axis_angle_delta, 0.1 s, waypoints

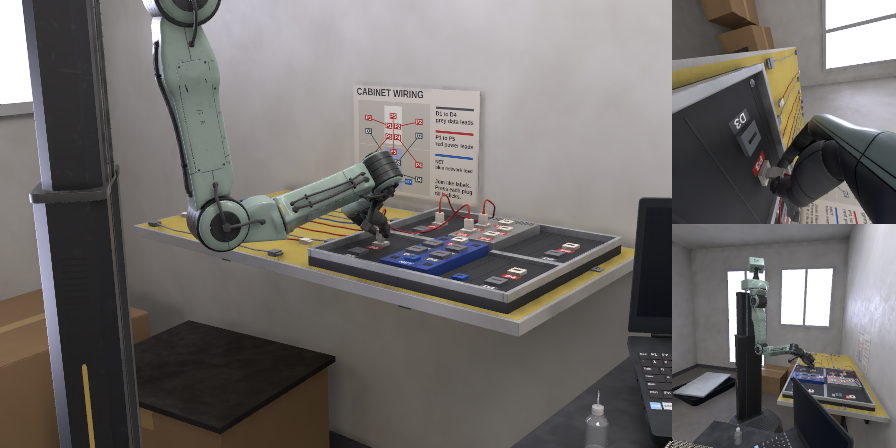R 480 292 60, 53 46 -71, -62 79 5, 5, tips 20 38 149, 22 71 150, 8 54 76, -14 51 67. Base. Camera 111 -1481 531, 15 96 -24, 99 -16 -2

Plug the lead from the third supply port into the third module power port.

position: 0.0 0.0 -0.1; rotation: -0.96 0.21 -0.20 0.2; gripper: 0.0; thumb: 0.3 1.7 -0.5; index: 0.3 -1.8 -0.6; middle: 0.0 0.0 0.0; ring: 0.0 -0.1 0.1
base: -0.1 0.0 0.0
